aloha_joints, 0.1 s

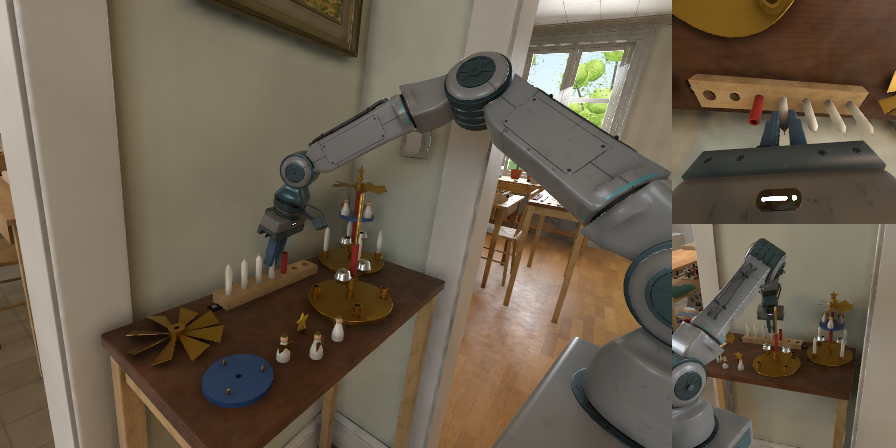R joints 16 54 39 82 -42 41 15, 712 101 68, 26 9 -96, -34 94 0, 12. Torso joints 536. Base. Camera 103 500 369, 69 -67 -27, -67 -73 9
[0.274, 0.936, 0.674, 1.439, -0.734, 0.718, 0.269, 0.11, 0.536, 0.000, 0.000, 0.000]

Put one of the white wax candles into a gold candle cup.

[0.278, 0.913, 0.684, 1.437, -0.718, 0.741, 0.268, 0.00, 0.536, 0.000, 0.000, 0.000]
